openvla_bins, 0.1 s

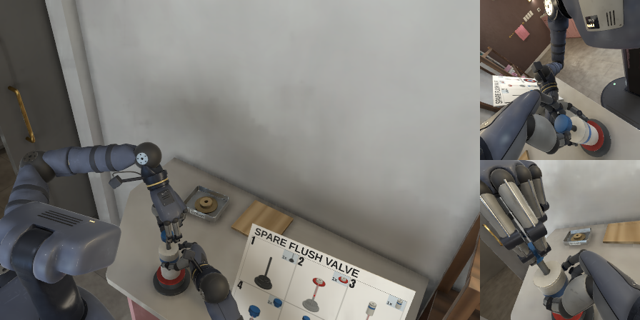R -194 279 1185, -82 20 53, 34 -58 74, 32, tips 22 15 124, 16 78 126, 6 45 63, -10 43 56, -22 41 51. L -199 201 1127, -5 78 62, -60 -52 61, 28, tips 16 -26 124, 24 -69 125, 6 -69 125, -10 -43 56, -22 -42 50. Base. Camera 1078, 4 -78 -63

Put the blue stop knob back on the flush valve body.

128 128 128 128 128 128 44 128 128 128 128 128 128 128 128 128 128 128 128 128 128 128 128 128 128 128 120 121 85 128 129 128 128 126 128 128 127 128 128 128 128 128 128 128 128 128 128
